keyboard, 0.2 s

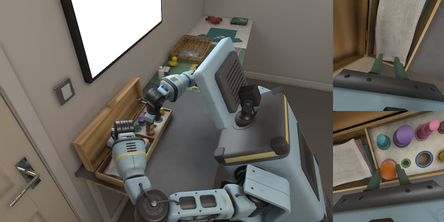R -103 822 851, -20 98 7, 35 0 94, 41. L -217 783 607, -23 97 9, 91 25 -33, 31. Base. Camera 899, -1 64 77, 100 2 0

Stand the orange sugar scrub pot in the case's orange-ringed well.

R> f3 x4
